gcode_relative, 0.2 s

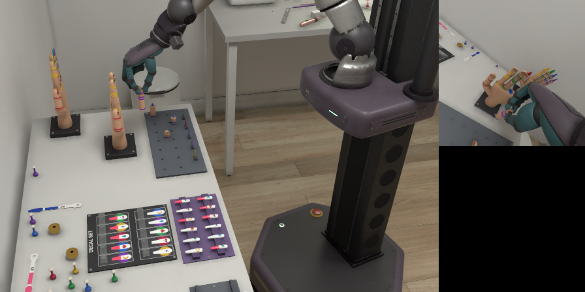R 561 -218 937, 2 -4 -100, 96 -27 3, 5, tips 15 36 124, 24 55 126, 6 57 125, -10 43 56, -22 42 51. Base. Camera 922 966 1629, -37 -72 -58, -90 44 1

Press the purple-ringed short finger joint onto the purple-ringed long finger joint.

G91 G1 X24.1 Y-13.1 Z28.1 A0.2 B0.2 C-1.1 S0.0
